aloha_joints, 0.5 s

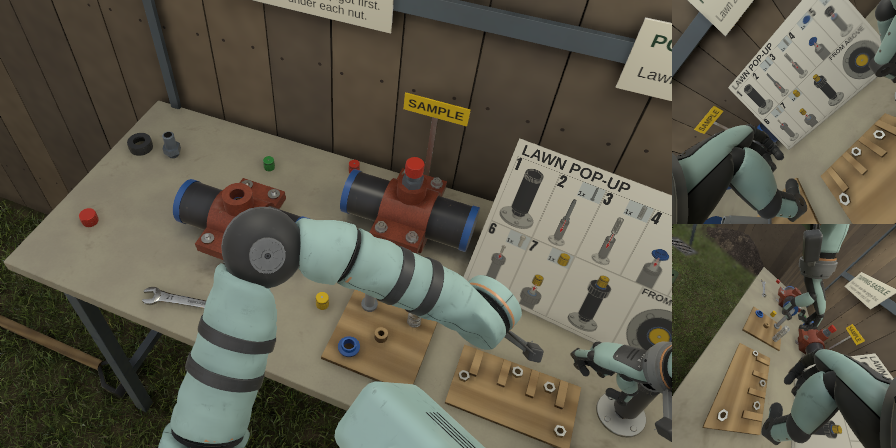R joints 83 86 -46 116 134 -78 11, 480 -206 180, 0 1 -100, 44 90 1, 17, tips 13 19 91, 14 60 92, 5 37 62. L joints 148 39 -111 105 112 -72 116, 515 -32 181, 0 1 -100, -100 -2 0, 18, tips 14 -18 90, 14 -60 91, 5 -37 62. Torso joints 149. Base. Camera -20 -15 1018, 58 25 -77, 39 -92 -1
[2.585, 0.673, -1.929, 1.829, 1.946, -1.249, 2.027, 0.22, 0.014, -0.018, 0.090, 0.014, -0.060, 0.091, 0.005, -0.037, 0.062, 1.450, 1.496, -0.796, 2.024, 2.336, -1.364, 0.190, 0.21, 0.013, 0.019, 0.091, 0.014, 0.060, 0.092, 0.005, 0.037, 0.062, 0.149, 0.000, 0.000, 0.000]

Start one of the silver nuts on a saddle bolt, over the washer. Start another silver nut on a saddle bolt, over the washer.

[2.588, 0.672, -1.929, 1.831, 1.947, -1.250, 2.029, 0.22, 0.014, -0.018, 0.090, 0.014, -0.060, 0.091, 0.005, -0.037, 0.062, 1.449, 1.499, -0.794, 2.026, 2.338, -1.363, 0.188, 0.21, 0.014, 0.019, 0.091, 0.013, 0.060, 0.091, 0.005, 0.037, 0.062, 0.149, 0.000, 0.001, 0.001]
